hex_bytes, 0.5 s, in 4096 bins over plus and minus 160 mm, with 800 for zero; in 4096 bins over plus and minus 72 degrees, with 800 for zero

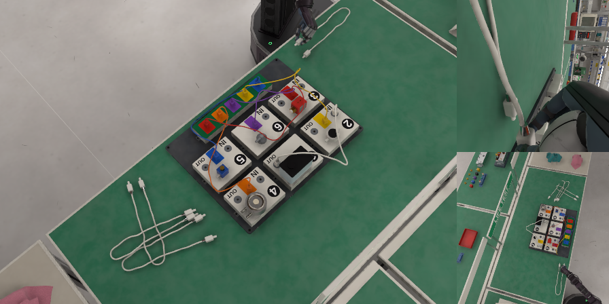R 187 1437 1155, -51 68 -53, 72 0 -69, 4, tips 12 28 104, 13 51 105, 6 37 54, -8 34 49, -18 33 44. Base. Camera 1486, -5 90 44, 100 5 0

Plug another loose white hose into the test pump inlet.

31C90365B83B8CD9E2FFF8008008008008008008008007F47F480C7F17FE80D7F9800800800
